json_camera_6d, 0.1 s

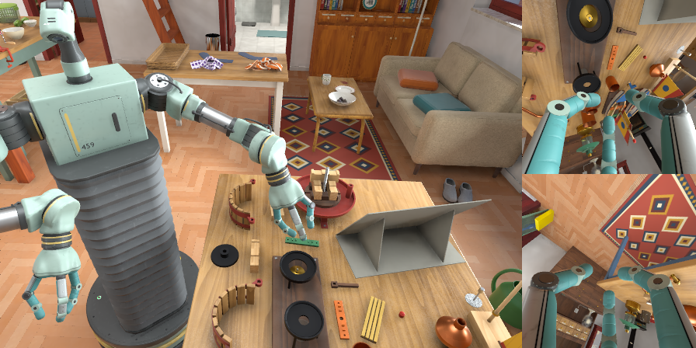R -469 317 753, 1 100 1, 98 -1 21, 40, tips 0 -34 146, 20 11 147, -23 14 146. L 104 150 860, 37 89 27, 76 -46 46, 40, tips 0 35 147, 19 -11 146, -23 -13 146. Base. Camera 940, 3 -79 -61
{"right": {"position": [-0.469, 0.317, 0.753], "rotation": [-0.209, -0.007, 0.978, 0.978, -0.007, 0.209], "gripper": 0.040, "thumb": [0.000, -0.034, 0.146], "index": [0.020, 0.011, 0.147], "middle": [-0.023, 0.014, 0.146]}, "left": {"position": [0.104, 0.150, 0.860], "rotation": [-0.534, -0.030, 0.845, 0.759, -0.459, 0.463], "gripper": 0.040, "thumb": [0.000, 0.035, 0.147], "index": [0.019, -0.011, 0.146], "middle": [-0.023, -0.013, 0.146]}, "base": [0.000, 0.000, 0.000]}

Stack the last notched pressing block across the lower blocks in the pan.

{"right": {"position": [-0.469, 0.317, 0.753], "rotation": [-0.208, -0.007, 0.978, 0.978, -0.008, 0.208], "gripper": 0.040, "thumb": [0.000, -0.035, 0.147], "index": [0.019, 0.012, 0.147], "middle": [-0.023, 0.013, 0.147]}, "left": {"position": [0.057, 0.141, 0.916], "rotation": [-0.394, -0.161, 0.905, 0.885, -0.331, 0.326], "gripper": 0.040, "thumb": [0.000, 0.035, 0.147], "index": [0.019, -0.011, 0.146], "middle": [-0.023, -0.013, 0.147]}, "base": [0.000, 0.000, 0.000]}
